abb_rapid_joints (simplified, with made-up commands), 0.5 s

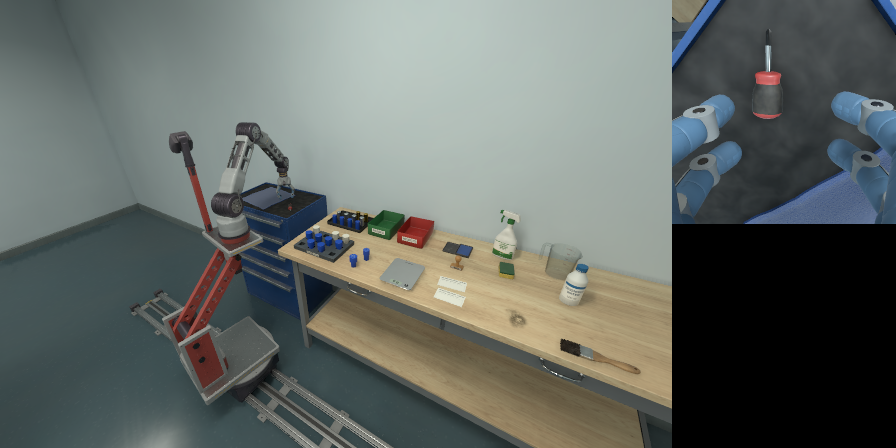R joints -23 36 102 1 42 -125, 690 223 169, 0 1 -100, -84 54 1, 64, tips 18 -40 147, 18 40 147, -18 40 147, -18 -40 147. Torso joints 572. Base. Camera -400 -1455 984, 60 64 -48, 71 -70 -5
MoveAbsJ [-23.0,35.9,102.0,0.9,41.9,-124.7], v10, fine, tool0;
g_MoveTo 64.0;
Set_thumb [18.4,-40.2,146.8];
Set_index [18.4,39.7,146.7];
Set_middle [-18.4,39.7,146.7];
Set_ring [-18.4,-39.8,146.6];
Set_torso [572.0];
Set_base [0.0,0.0,0.0];

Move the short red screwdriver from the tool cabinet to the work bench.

MoveAbsJ [-21.9,39.1,100.5,0.6,39.7,-126.1], v60, fine, tool0;
g_MoveTo 64.7;
Set_thumb [18.4,-40.4,146.8];
Set_index [18.4,40.5,146.9];
Set_middle [-18.4,40.5,146.9];
Set_ring [-18.4,-40.5,146.9];
Set_base [0.0,0.1,0.0];
